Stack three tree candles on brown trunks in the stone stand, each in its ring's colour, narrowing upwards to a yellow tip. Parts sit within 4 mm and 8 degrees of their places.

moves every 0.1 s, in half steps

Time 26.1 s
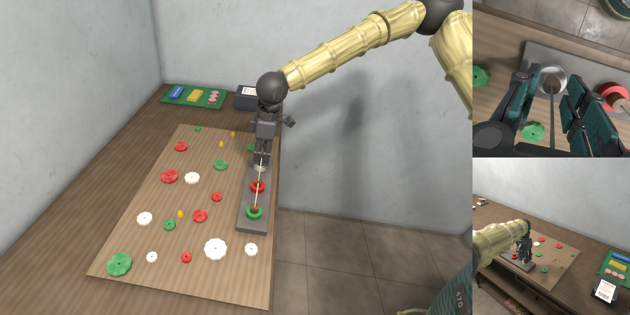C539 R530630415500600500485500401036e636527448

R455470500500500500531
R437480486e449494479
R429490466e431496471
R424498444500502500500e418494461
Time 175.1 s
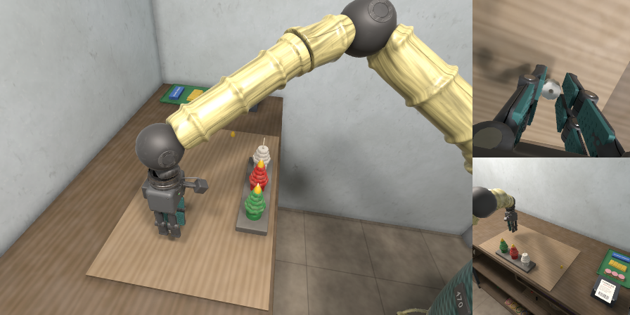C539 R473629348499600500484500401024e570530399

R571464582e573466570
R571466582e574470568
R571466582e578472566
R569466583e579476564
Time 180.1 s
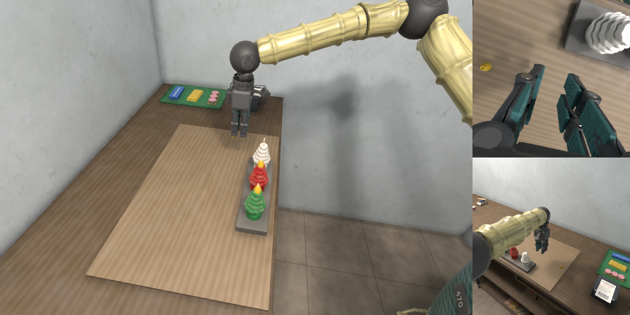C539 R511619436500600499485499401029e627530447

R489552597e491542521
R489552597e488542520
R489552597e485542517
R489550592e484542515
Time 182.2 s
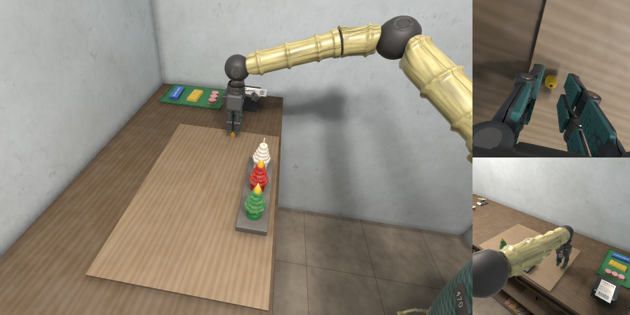C539 R506638467500600500485500401029e621546452

R499530498
R501524497
R501514497
R499506498
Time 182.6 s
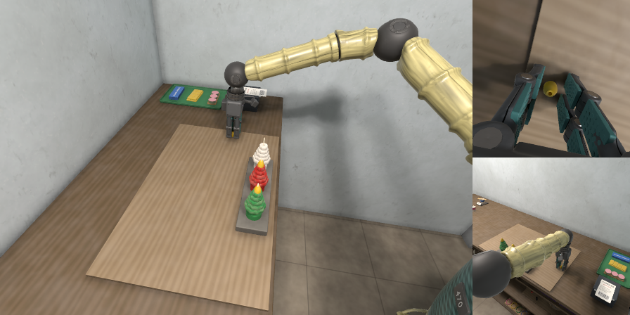C539 R506643467500600500485500401029e620548453

hold
hold
R500498500500500500480
hold
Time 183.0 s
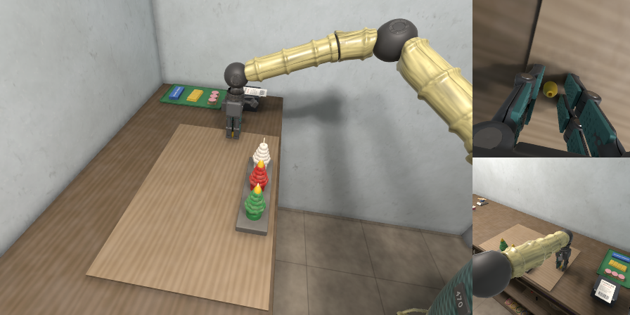C539 R506644467500600500485500401026e619548452

hold
hold
hold
R501498497500500500494
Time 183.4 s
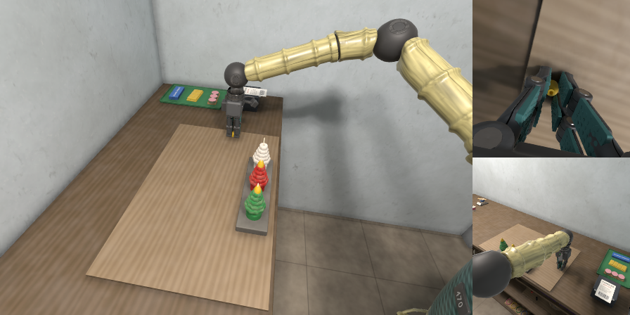C539 R506644467500600500485500401013e619548453

hold
hold
hold
R500488500
R500474496
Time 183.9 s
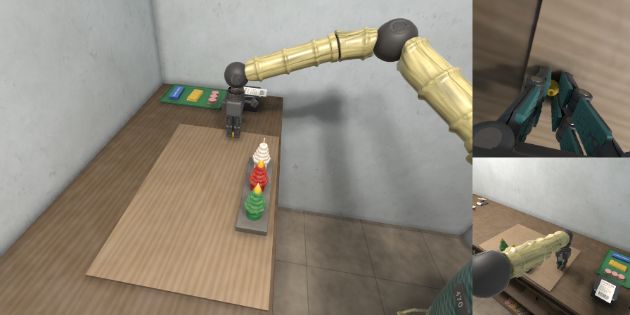C539 R506643467500600500485500401013e620548452

R507454480e517480500
R517438461e530470499
R526430445e537460496
R531432432e541456495
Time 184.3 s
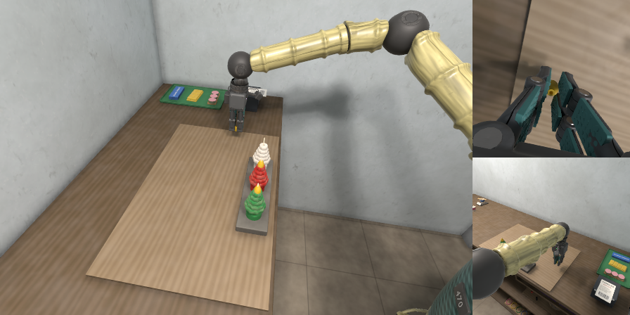C539 R510631460500600500485500401013e625541452

R535434424e540456493
R536436421e538460492
R536438421
R535440420
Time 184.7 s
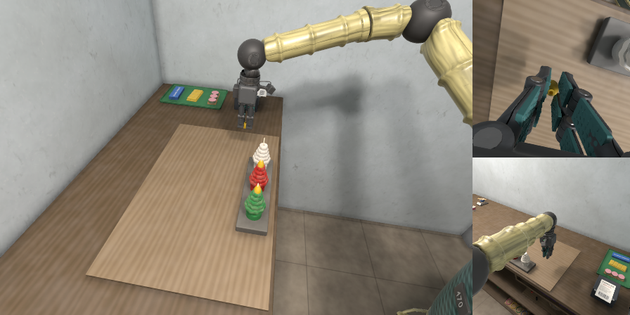C539 R517617444499600501485501401013e634532450

R536444417
R538450416e531470490
R538462416
R536476421
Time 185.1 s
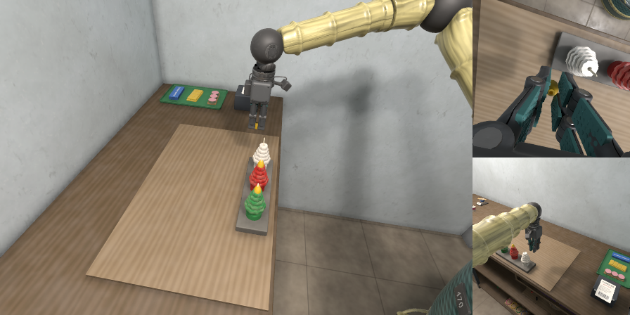C539 R525607426500600501485501401013e641525448

R528488435
R520496451
R512502470e503500501
R506502483
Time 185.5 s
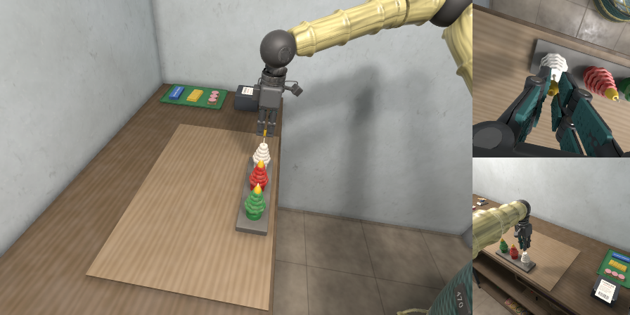C539 R530605416500600501485501401013e643521446

R503502492
hold
hold
hold
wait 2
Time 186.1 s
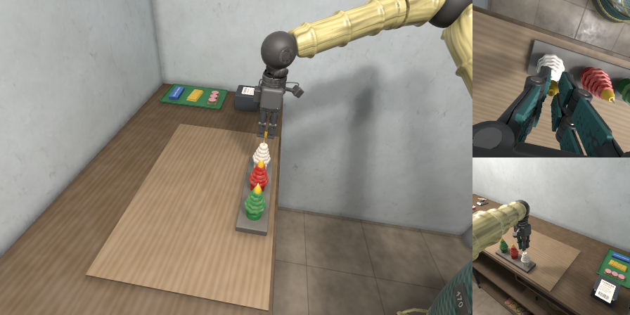C539 R530606414500600500485500401013e643522446

R498502501
R497508499
R497516499
R497524499
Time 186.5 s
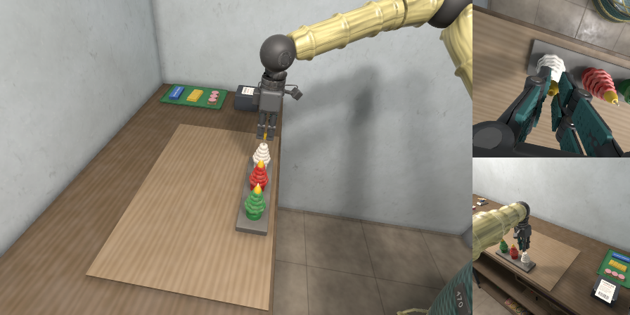C539 R530608414500600500485500401013e642522446

R499530498
R500532500
R500526500
R499516498
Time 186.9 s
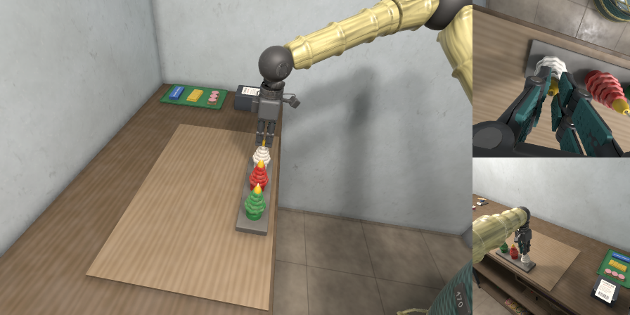C539 R530615414500600500485500401013e641524447

hold
hold
hold
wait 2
R500500500500500500514
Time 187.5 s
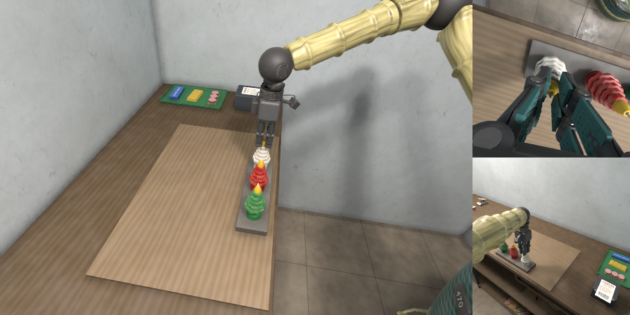C539 R530615414500600500485500401013e640524447

hold
hold
hold
R501494497
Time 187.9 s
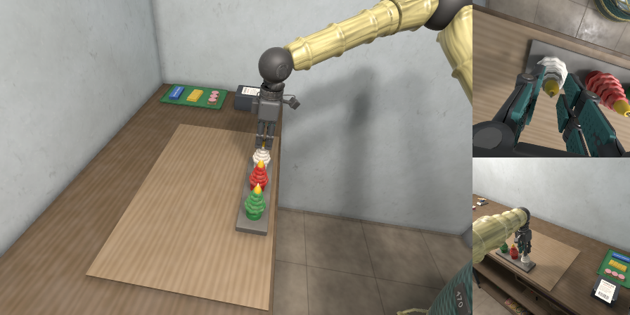C539 R530615414500600500485500401027e640524447

R501484497e505502502
R499464498500500500540e511496500
R500444500500500500540e513486495
R499426498500500500540e515478490
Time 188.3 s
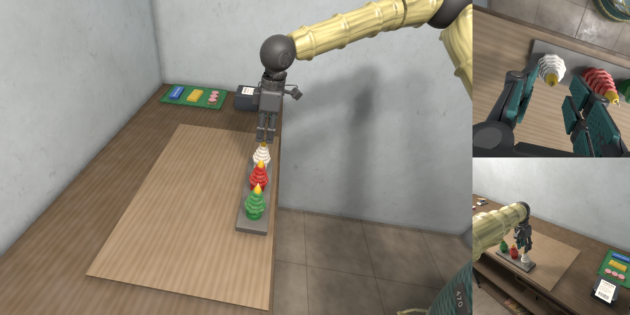C539 R530606414500600500485500401055e642522447

R499420498500500500540e516476487
R500428500500500500540e512478487
R501446497500500500530e509484490
R499464498e504490494
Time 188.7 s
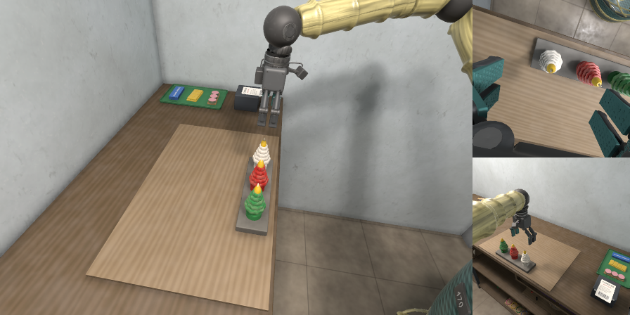C539 R530592414499600500485500401111e645518444

R500478500
R500490500
hold
R499500498
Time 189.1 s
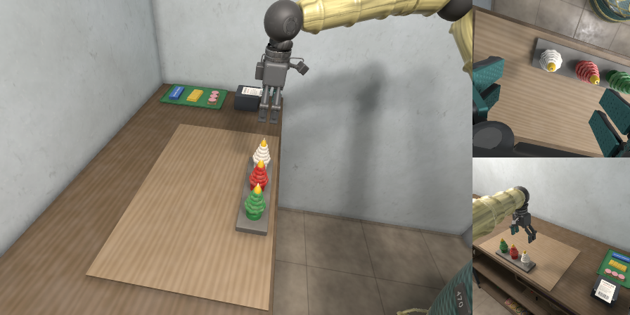C539 R530590414500600500485500401111e646517444

hold
hold
hold
hold
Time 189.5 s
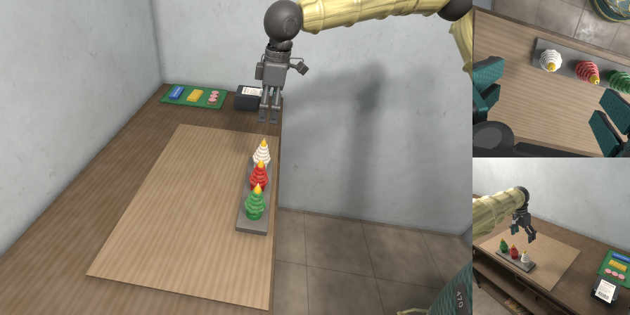C539 R530590414500600500485500401111e646517444

hold
hold
hold
hold
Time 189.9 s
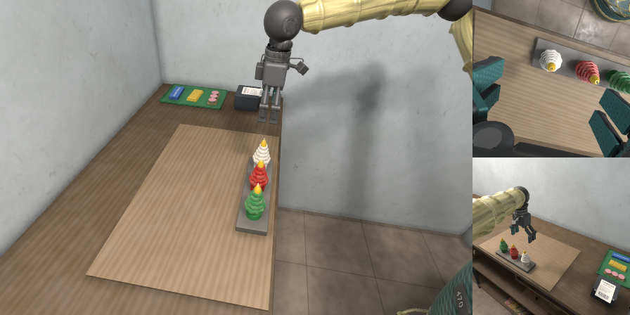C539 R530590414500600500485500401111e646517444

done
